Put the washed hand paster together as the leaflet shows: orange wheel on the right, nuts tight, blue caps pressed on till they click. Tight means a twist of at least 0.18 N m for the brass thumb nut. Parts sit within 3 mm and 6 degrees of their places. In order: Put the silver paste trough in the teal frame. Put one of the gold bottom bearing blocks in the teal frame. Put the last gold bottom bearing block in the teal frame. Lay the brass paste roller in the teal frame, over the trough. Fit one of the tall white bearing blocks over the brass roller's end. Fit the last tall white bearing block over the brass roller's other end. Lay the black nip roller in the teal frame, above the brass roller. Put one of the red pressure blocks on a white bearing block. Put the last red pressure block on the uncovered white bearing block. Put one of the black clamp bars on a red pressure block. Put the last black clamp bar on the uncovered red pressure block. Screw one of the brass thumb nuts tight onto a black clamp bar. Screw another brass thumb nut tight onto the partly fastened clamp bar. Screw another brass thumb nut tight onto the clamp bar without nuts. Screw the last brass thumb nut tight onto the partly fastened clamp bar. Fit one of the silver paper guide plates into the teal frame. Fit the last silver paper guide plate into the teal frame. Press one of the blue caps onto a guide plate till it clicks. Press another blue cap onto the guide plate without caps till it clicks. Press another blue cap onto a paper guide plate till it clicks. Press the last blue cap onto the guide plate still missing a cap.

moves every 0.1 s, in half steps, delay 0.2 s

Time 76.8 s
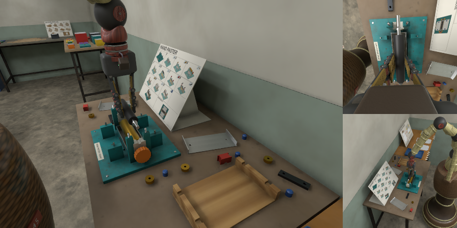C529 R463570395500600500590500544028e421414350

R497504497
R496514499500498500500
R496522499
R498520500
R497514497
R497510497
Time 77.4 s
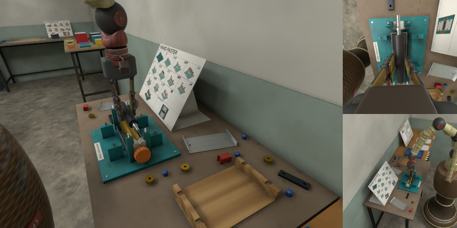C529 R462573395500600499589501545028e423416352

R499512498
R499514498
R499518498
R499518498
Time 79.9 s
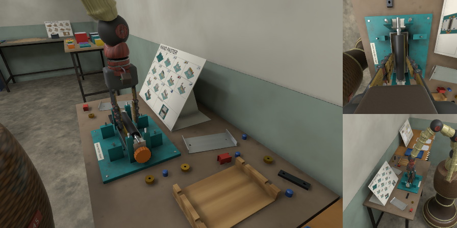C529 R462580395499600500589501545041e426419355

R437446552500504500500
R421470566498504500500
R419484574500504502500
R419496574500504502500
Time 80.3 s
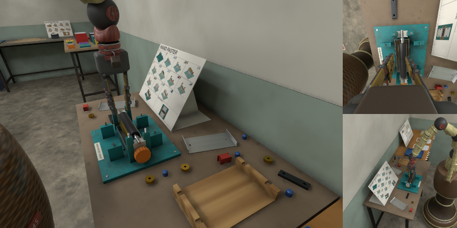C529 R454569401500600500590500543035e417413353

R421502575501504502500
R419508574501504502500
R420512577502504500500
R422516577502506500500
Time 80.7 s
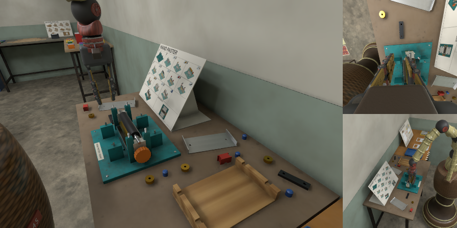C529 R437567418500600499591500541035e408414361

R424518578
R424522578501504502500
R424526578501504502500
R427530576504504501500
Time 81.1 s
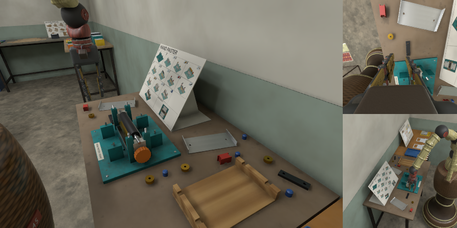C529 R421571435501600499593500538035e401419372

R427532576504504501500
R432534571501504502500
R440534565501504502500
R451534554
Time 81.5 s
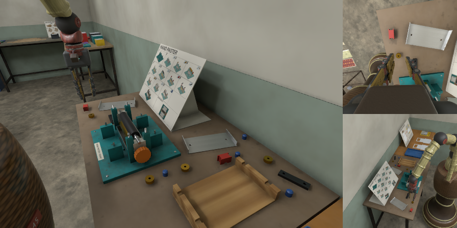C529 R405578452501600499594500535035e394428384

R463532538502502500500
R476526523
R487520511
R495510505
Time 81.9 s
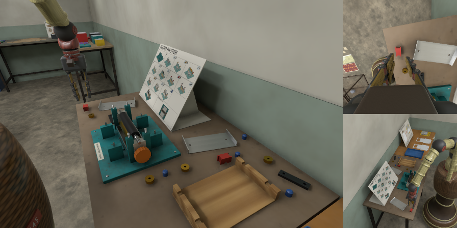C529 R395586464500600499595500533035e389437393

R499494498500500500500
R500494502
hold
hold
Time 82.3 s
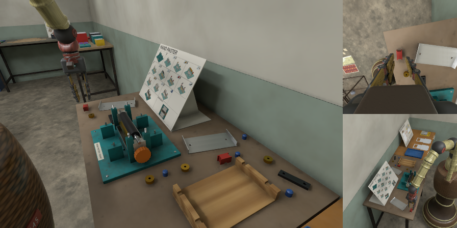C529 R394587466500600499595500532035e388439395

hold
hold
R503496497 B500500501
R507496496500502500500 B500500503
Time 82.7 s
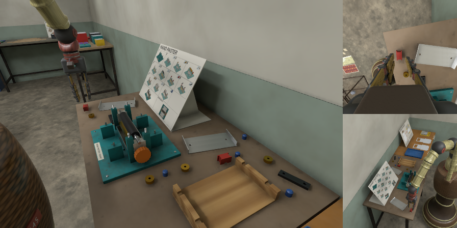C529 R394588466500600499595500532035e388439395

R513496497 B500500506
R518496496500504500500 B500500509
R524498496501506498500 B500500512
R529498493501506498500 B500500514
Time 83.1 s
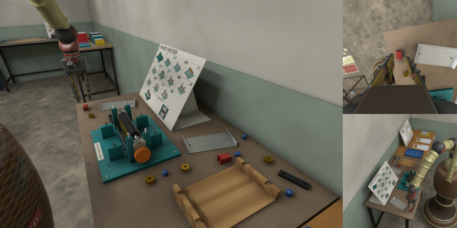C529 R394587466500600499595500532035e388439395

R533496493500506500500 B500500516
R538496492500506500500 B500500518
R542496492500508500500 B500500519
R543496491500508500500 B500500520
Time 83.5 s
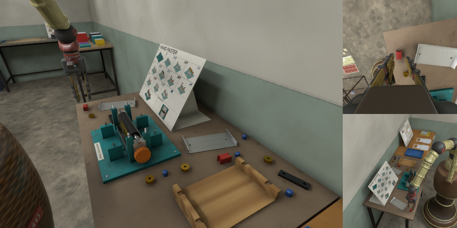C529 R394587466500600499595500532035e388439395

R545496492501508498500 B500500522
R546496491501510498500 B500500523
R548496491500510500500 B500500523
R551496492500510500500 B500500524
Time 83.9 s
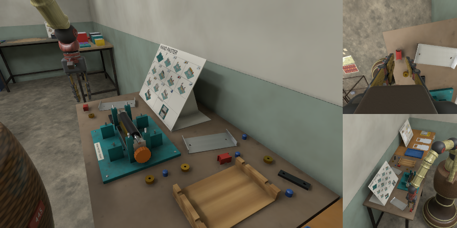C529 R394587466500600499595500532035e388439395

R550498490500510500500 B500500524
R547498492501508498500 B500500523
R545496492501508498500 B500500522
R542496491500508500500 B500500521
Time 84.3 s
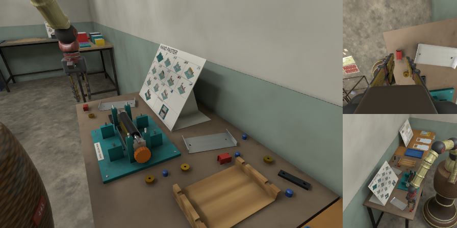C529 R394588466500600499595501532035e388439395

R540496491500508500500 B500500519
R538496493501508498500 B500500517
R533496493501506498500 B500500516
R527496492500504500500 B500500514
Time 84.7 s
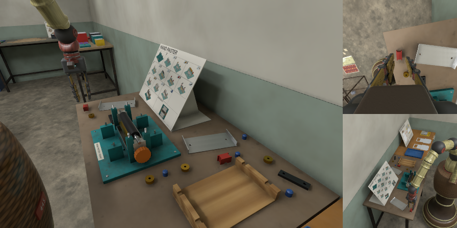C529 R394587466500600499595500532035e388438396

R524496495500504500500 B500500511
R518496497500504500500 B500500509
R511496497 B500500507
R505496496
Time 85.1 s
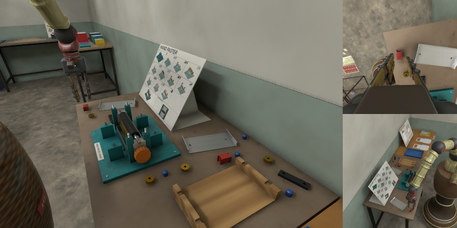C529 R394587466500600499595500532035e388438396

R502496497
hold
hold
hold
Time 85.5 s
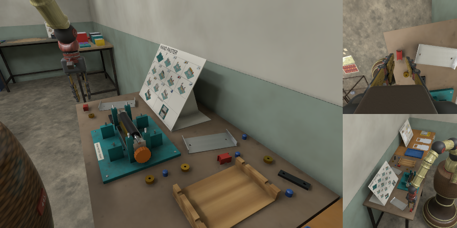C529 R394587466500600499595500533035e388438396

R498506496
R498516496
R498528496
R498534496503500499500
R498532496
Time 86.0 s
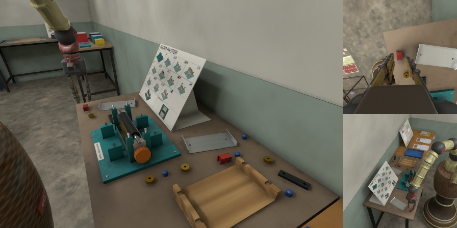C529 R394589466500600499595500533035e388440397

R498524499
R499516497
R499508497
R499500497
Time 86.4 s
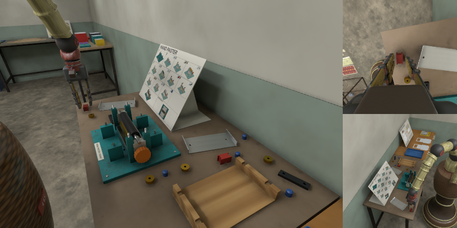C529 R393597466500600500595500533035e388444399

hold
R499496497500500500474
hold
hold
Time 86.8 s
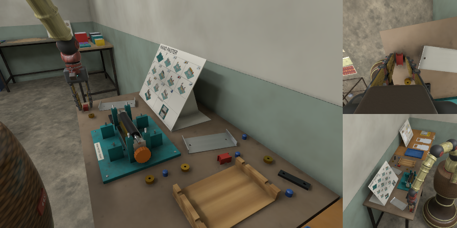C529 R393598466500600500595500533035e388445400

hold
hold
hold
hold
hold
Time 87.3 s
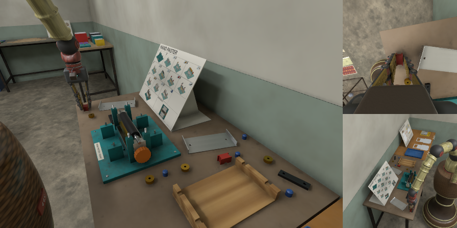C529 R393598466500600500595500533020e388445400

hold
hold
hold
hold
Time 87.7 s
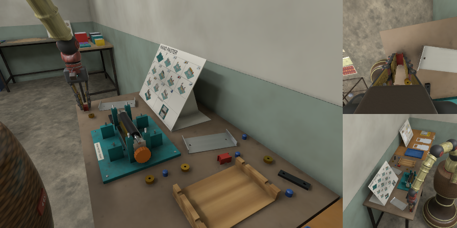C529 R393598466500600500595500533020e388445400

hold
hold
R498496496
hold
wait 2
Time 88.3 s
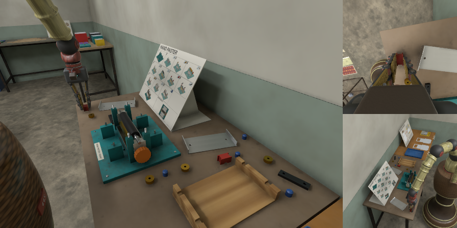C529 R393598465500600500595500533020e388445400

R499484497500502500500
R499468497500506500500
R507446493500516500500
R518428483500528500500
R537414466500540500500
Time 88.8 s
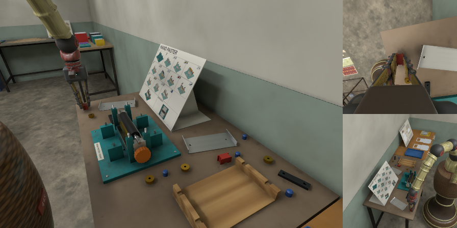C529 R393596465500600500595500531020e388443399

R556412450500550500500
R572422436499558502500
R581436430497562501500
R588450425497566501500
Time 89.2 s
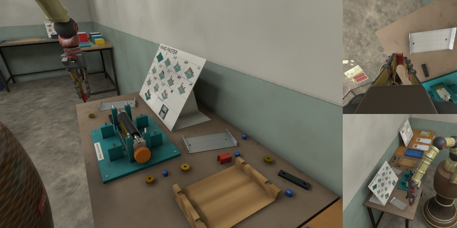C529 R401579459500600501600500503020e392430388

R592460423497566498500
R593468421497564498500
R591474420498564499500
R588482422498560499500
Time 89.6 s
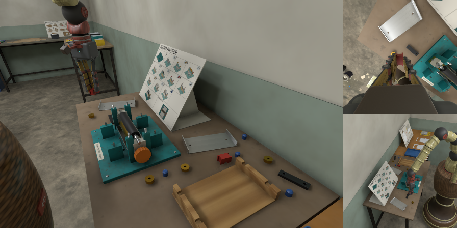C529 R420568444499600501590501456020e400419375

R583488429498552499500
R573494439497542498500
R560500448497534498500
R547508458499526497500
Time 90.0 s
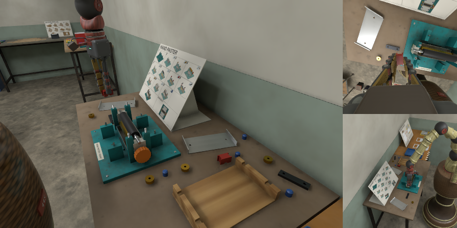C529 R439564428499600500563501422020e408415365

R533512469499518497500
R518514483498510499500
R504514493
hold
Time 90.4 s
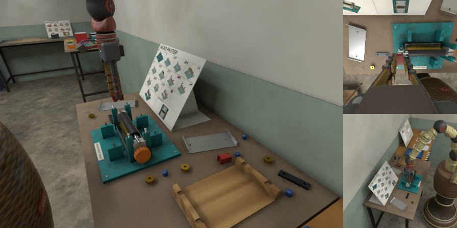C529 R450565419500600500545500411020e414415361

R498500499
hold
hold
hold
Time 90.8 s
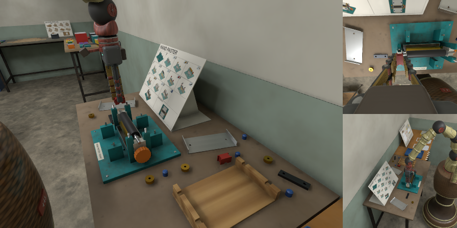C529 R451568418500600499544499410020e415416362

R499496497
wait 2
R497502498
R497510498
R498514499
R499512497
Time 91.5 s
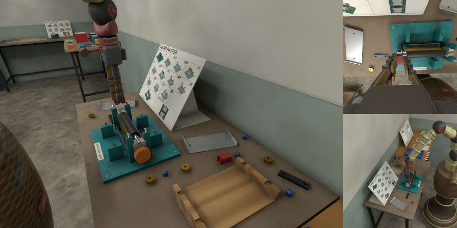C529 R451568418500600499544499410020e415416363

R499510497
R498508496503500499500
R498510496
R499512497
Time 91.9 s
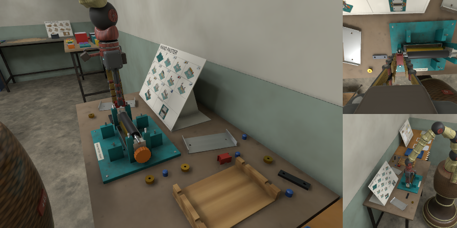C529 R450572418500600499544499410020e416418365

R498514499
R498516499
R499512497
R499508497
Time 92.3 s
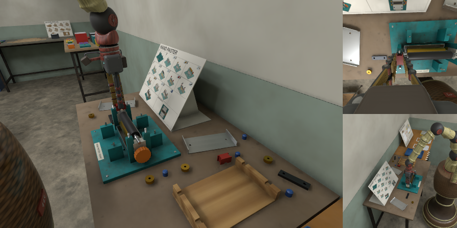C529 R450575418500600500544500410020e417420366

hold
R499498497500500500510
R499496497500500500507
hold
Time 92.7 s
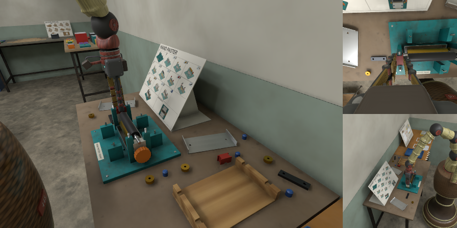C529 R450578418500600500544500410020e418421367

hold
hold
hold
hold
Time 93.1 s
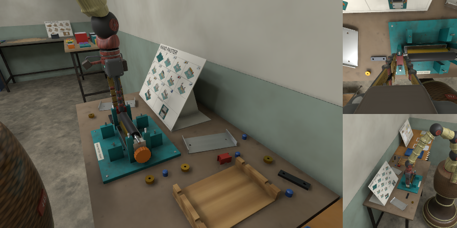C529 R450578418500600500544500410023e418421367

hold
R499484497
R500468496500500500503
R511446490
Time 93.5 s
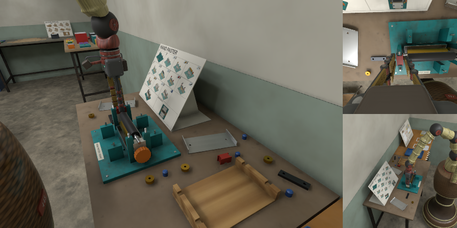C529 R450577418500600499544499410027e418421367

R529438480500502500500
R560454467
R588484453500504500500
R598506448
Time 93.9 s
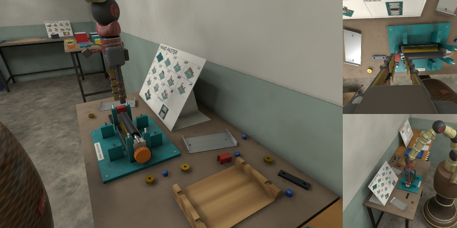C529 R455567416500600500544500410030e416416361

R597512445498504499500
R595514446499506497500
R593516444499506497500
R593518444499504497500
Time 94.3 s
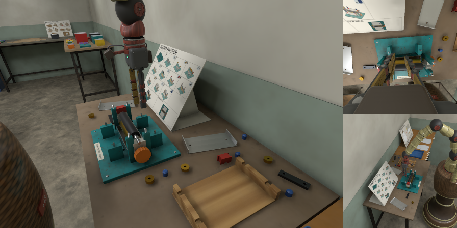C529 R476568405499600500541500409030e426417357

R594518443499504497500
R596520444498506499500
R596520444498506499500
R595520446501506498500
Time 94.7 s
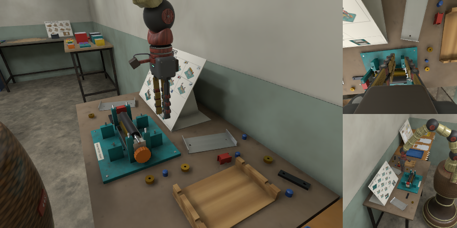C529 R497573393500600500537500407030e438422353

R593520444
R594522443499504497500
R593524444499504497500
R585526449499504497500
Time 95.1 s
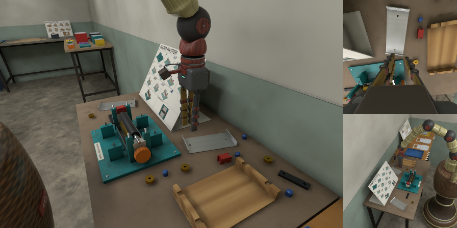C529 R517578381499600501534501406030e451430348

R575526455499504497500
R559526466
R539526475499502497500
R520524487
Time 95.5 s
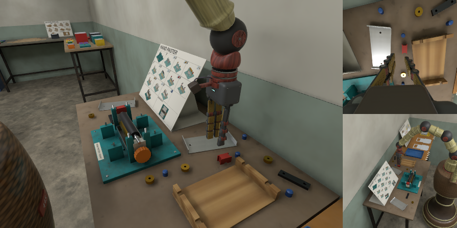C529 R535584370499600500531501405030e463439343

R505516496
R498506499
hold
hold
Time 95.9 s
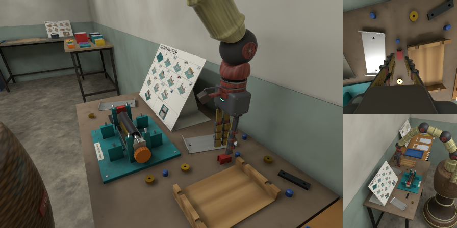C529 R539589368500600500530500405030e467445342

hold
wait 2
R500506500
R502514501
R502524501
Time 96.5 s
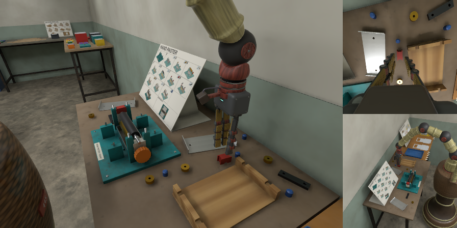C529 R539589368500600500530500405030e467445343

R502530501
R500528500
R499522497
R498514496
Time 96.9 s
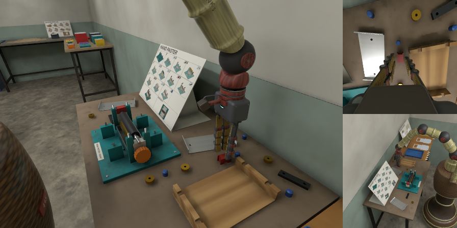C529 R540595369500600500530500405030e469449344

R498506496
R498500499
hold
R498498499500500500480
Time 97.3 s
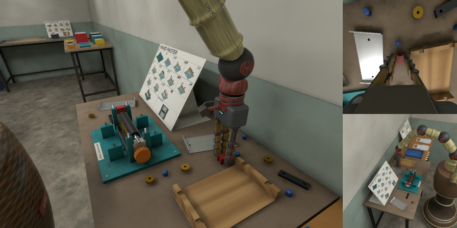C529 R540599369500600500530500405030e471451344

hold
hold
hold
hold
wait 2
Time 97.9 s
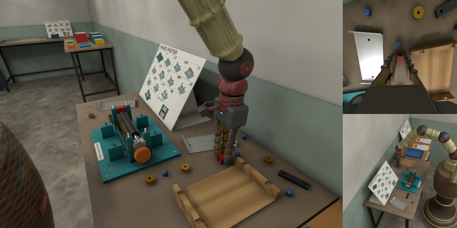C529 R540599369500600500530500405021e471452344

hold
hold
hold
hold
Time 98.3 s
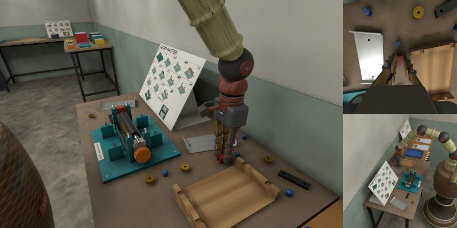C529 R540599369500600500530500405020e471452344

hold
R499484497
R498468496
R492444498
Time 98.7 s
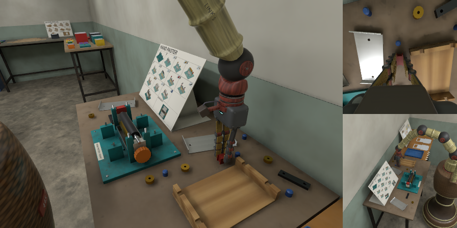C529 R540599369500600500530500405020e471452344

R482424498500498500500
R461414499500496500500
R439414500499494502500
R422426501499494502500
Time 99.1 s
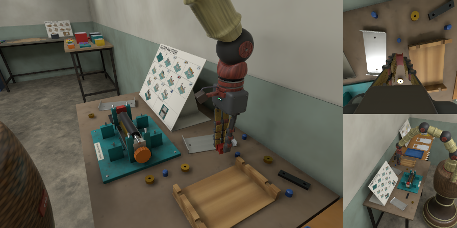C529 R537586369501600500531500405020e466444343

R413436500499494502500
R404450500501494503500
R400458502501492503500
R396468502498492503500
